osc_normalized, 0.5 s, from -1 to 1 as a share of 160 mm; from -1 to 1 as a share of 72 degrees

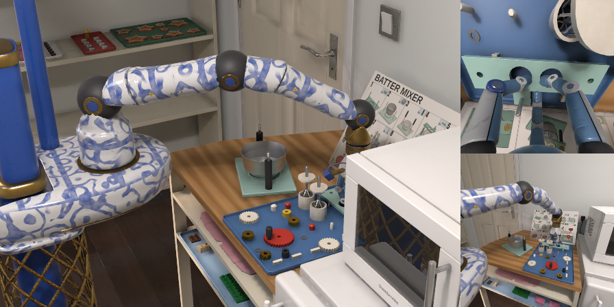R 609 -308 826, 0 -1 -100, 41 91 -1, 16, tips 0 -18 146, 12 6 146, -16 9 146. Base. Camera -266 -1564 1753, 35 82 -45, 91 -41 -4

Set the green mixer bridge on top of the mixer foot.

[-0.004, 0.025, 0.344, 0.000, -0.001, -0.007, 0.98, 0.000, 0.015, -0.006, -0.014, -0.002, -0.008, 0.019, -0.006, -0.013, 0.000, 0.000, 0.000]
